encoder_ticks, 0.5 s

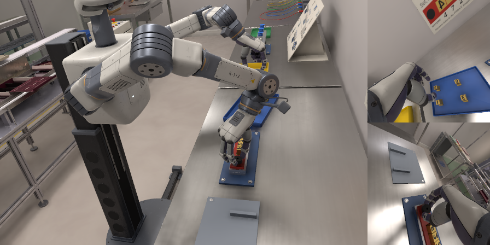R joints 121 18 -143 83 128 -96 172, 523 -240 57, -2 1 -100, -69 -72 1, 19, tips 15 29 124, 24 63 125, 6 63 126, -10 43 56, -22 42 51. L joints 101 51 -84 116 69 -84 66, 542 177 161, 0 0 -100, -100 1 0, 22, tips 15 -21 124, 15 -73 125, 6 -43 74, -10 -40 66, -21 -39 60. Torso joints 653. Base. Camera 639 -942 612, -30 81 -51, 95 27 -14
3426,2249,418,2988,3499,960,4008,19,15,29,124,24,63,125,6,63,126,-10,43,56,-22,42,51,3194,2623,1093,3372,2829,1087,2794,22,15,-21,124,15,-73,125,6,-43,74,-10,-40,66,-21,-39,60,653,0,0,2048

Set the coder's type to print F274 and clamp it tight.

3426,2250,419,2989,3497,960,4007,31,14,22,124,24,70,125,6,71,125,-10,44,55,-21,42,51,3194,2623,1093,3372,2829,1087,2794,22,15,-20,124,15,-73,125,6,-43,73,-10,-40,66,-22,-39,59,653,0,0,2048
